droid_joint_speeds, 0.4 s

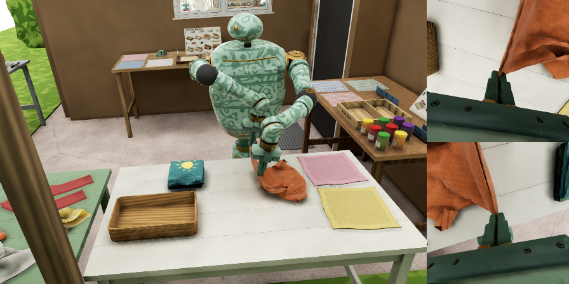R joints 109 0 -122 114 117 -78 130, 308 -26 966, 0 -19 -98, -1 -98 19, 2. L joints 79 -1 -79 49 108 -94 -104, 563 -32 968, 0 -21 -98, 0 98 -21, 3. Torso joints 389. Base. Camera 1668 -267 1736, -88 4 -48, 7 100 -5

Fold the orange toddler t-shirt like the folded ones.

[-0.20, -0.01, -0.30, -0.05, -0.14, -0.10, 0.06, 1.00, -0.21, -0.36, 0.14, -0.64, -0.14, 0.46, -0.57, 1.00, 0.001, 0.000, 0.000, 0.000]
